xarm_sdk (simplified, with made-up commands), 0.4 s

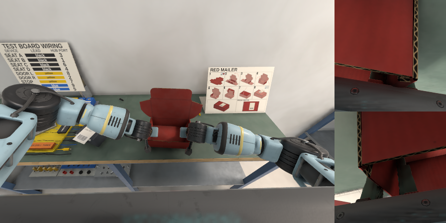R 477 -131 41, 56 -4 -83, 9 100 1, 19. L 498 87 20, 52 -4 -86, 8 100 0, 10. Base. Head -1 45. Camera 100 -3 589, 71 -2 -70, -2 -100 0
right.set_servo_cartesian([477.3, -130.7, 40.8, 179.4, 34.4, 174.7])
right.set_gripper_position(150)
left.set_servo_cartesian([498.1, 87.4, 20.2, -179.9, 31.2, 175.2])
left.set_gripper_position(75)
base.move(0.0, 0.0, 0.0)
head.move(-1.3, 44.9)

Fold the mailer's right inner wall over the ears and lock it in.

right.set_servo_cartesian([478.2, -133.4, 33.7, 179.0, 34.2, 174.9])
right.set_gripper_position(69)
left.set_servo_cartesian([499.6, 86.9, 10.4, -179.6, 32.4, 175.3])
left.set_gripper_position(68)
base.move(0.2, 0.1, 0.0)
head.move(-1.4, 44.9)
